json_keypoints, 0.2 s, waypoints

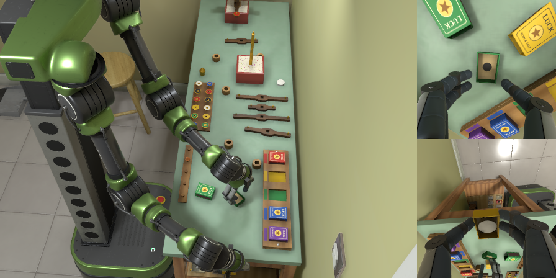R 498 -457 836, 0 25 -97, -100 0 0, 38, tips 0 -28 145, 12 28 146, -12 28 146. L 520 -160 809, 0 0 -100, 72 70 0, 51, tips 0 34 145, 12 -33 146, -12 -34 147. Base. Camera 477 -1094 2259, -4 63 -77, 100 7 0
{"right": {"points": [497.7, -488.0, 952.3, 526.8, -457.5, 836.2, 468.4, -457.4, 836.3], "thumb": [0.0, -27.8, 145.4], "index": [11.5, 27.6, 145.7], "middle": [-11.5, 27.7, 146.0]}, "left": {"points": [519.8, -160.4, 928.7, 545.3, -135.8, 808.8, 494.5, -185.0, 808.7], "thumb": [0.0, 34.4, 145.1], "index": [11.5, -33.1, 146.4], "middle": [-11.5, -33.6, 146.7]}, "base": [0.0, 0.0, 0.000]}

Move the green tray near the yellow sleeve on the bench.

{"right": {"points": [497.6, -487.7, 952.6, 519.4, -457.3, 836.5, 475.7, -457.3, 836.5], "thumb": [0.0, -18.2, 142.9], "index": [11.5, 19.4, 143.6], "middle": [-11.5, 20.8, 144.5]}, "left": {"points": [518.6, -146.2, 936.5, 555.8, -115.3, 817.5, 481.3, -168.2, 815.6], "thumb": [0.0, 45.3, 145.1], "index": [11.5, -44.0, 146.3], "middle": [-11.5, -43.5, 146.7]}}
